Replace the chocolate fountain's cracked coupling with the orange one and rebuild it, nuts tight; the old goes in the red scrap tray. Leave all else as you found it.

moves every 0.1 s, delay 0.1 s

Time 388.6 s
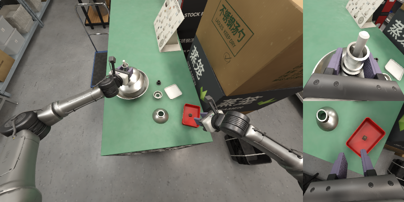C565 R563639290472588538580500560033e641607224 L467627358531533589595500468049e388606268

hold
L500501500
hold
hold
L500501500500500500514
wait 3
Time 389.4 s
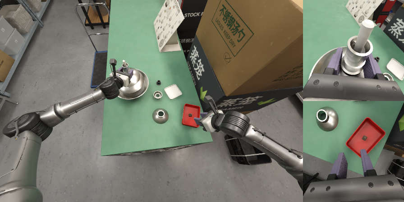C565 R563639290472588538580500560033e641607224 L467629358531532590595500468049e389607267

hold
hold
hold
hold
L498499493
L493497481
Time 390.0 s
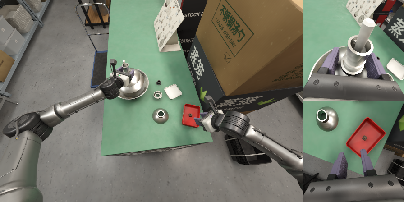C565 R563639290472588538580500560033e641607224 L467630358531533589595500468063e389607267

L492497466
L494498454
L509502448
L529509448
L545514451
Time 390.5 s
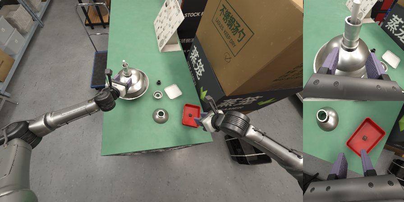C565 R563639290471588538580500560033e642607224 L466629339530533589595500468063e381608259

L552517452
L552518453
L553519454
L553519457
L554521458
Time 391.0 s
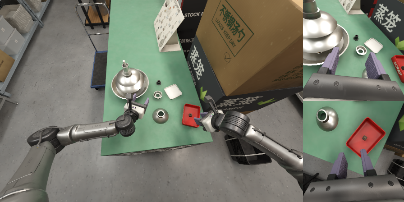C565 R563639290472588538580500560033e641607224 L492637315530533590595500468063e398627258

L549525466
L540531478
L526533492
L513531503
L504522507
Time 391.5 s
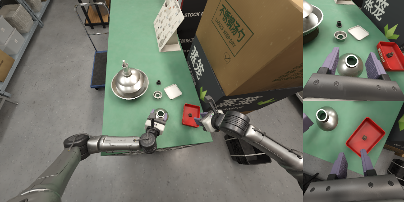C565 R563639290472588538580500560033e641607224 L515652300530532590595500468063e420641254

L501510505
L500502501
hold
hold
L503510508
